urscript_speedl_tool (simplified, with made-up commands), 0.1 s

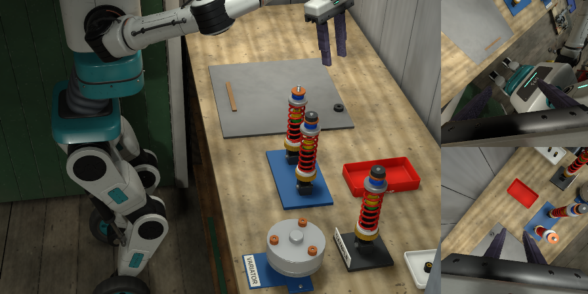R 286 830 1422, 18 98 -7, -75 9 -65, 46. L -125 657 1784, -22 91 -36, -36 -41 -83, 128. Base. Camera 1124, 0 62 78, 100 1 0

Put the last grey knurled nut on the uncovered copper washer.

right: speedl(in_tool([-0.067, -0.110, 0.095, 0.12, 0.10, -0.73]), a=5)
right: rq_move(164)
left: speedl(in_tool([0.000, 0.000, 0.000, 0.00, 0.00, 0.00]), a=5)
left: rq_move(0)
set_base([0.000, 0.000, 0.00])
